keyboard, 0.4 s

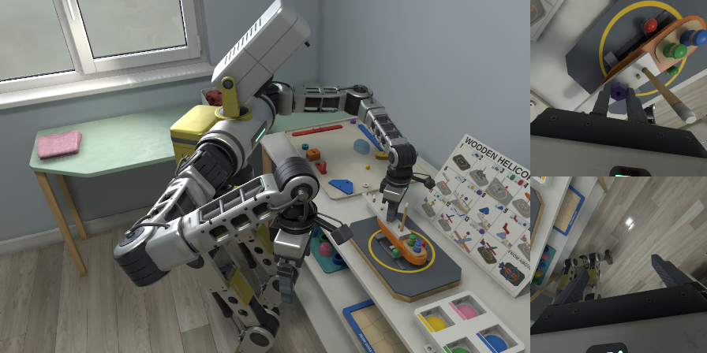R 34 577 523, 0 100 0, -34 0 -94, 110. L 351 805 946, 0 100 0, -52 0 -85, 27. Base. Camera 917, -2 57 82, 100 4 0

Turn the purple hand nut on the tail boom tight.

L> s1 e45 x10
